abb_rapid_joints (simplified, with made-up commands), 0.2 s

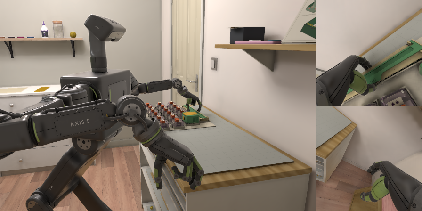R joints 93 89 -84 119 87 -62 11, 420 -357 1001, 0 -1 -100, 94 35 0, 67, tips 14 6 125, 24 88 126, 7 88 125, -10 41 66, -21 39 59. L joints 128 119 -118 90 68 -57 8, 302 692 900, 6 2 -100, -85 -52 -6, 50, tips 15 -17 124, 24 -81 125, 7 -81 125, -10 -43 55, -22 -42 50. Torso joints 393. Base. Camera 541 -893 1339, -28 93 -24, 96 29 -1
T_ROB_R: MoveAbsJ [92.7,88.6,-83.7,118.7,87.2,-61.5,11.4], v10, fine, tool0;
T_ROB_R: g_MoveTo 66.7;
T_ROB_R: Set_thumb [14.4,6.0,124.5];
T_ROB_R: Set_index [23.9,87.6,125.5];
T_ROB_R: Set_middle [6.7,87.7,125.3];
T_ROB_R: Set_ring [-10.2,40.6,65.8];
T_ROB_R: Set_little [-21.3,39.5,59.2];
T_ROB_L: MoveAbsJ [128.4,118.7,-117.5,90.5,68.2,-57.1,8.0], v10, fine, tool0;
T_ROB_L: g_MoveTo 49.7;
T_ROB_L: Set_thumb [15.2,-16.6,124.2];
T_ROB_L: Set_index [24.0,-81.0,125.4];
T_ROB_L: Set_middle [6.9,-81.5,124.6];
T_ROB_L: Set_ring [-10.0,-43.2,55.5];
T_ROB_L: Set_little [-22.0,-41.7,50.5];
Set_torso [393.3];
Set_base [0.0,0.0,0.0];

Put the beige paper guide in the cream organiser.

T_ROB_R: g_MoveTo 66.8;
T_ROB_R: Set_thumb [14.5,6.0,124.6];
T_ROB_R: Set_index [23.9,87.4,125.5];
T_ROB_R: Set_middle [6.6,87.6,125.3];
T_ROB_R: Set_ring [-10.3,40.6,65.2];
T_ROB_R: Set_little [-20.9,39.5,59.4];
T_ROB_L: MoveAbsJ [128.4,118.7,-117.8,90.4,68.2,-56.8,8.1], v10, fine, tool0;
T_ROB_L: g_MoveTo 35.8;
T_ROB_L: Set_thumb [16.7,-23.1,123.2];
T_ROB_L: Set_index [23.5,-76.5,124.9];
T_ROB_L: Set_middle [6.9,-78.5,124.1];
T_ROB_L: Set_ring [-10.2,-43.5,55.4];
T_ROB_L: Set_little [-21.4,-41.3,50.8];
Set_base [-0.1,0.1,0.0];
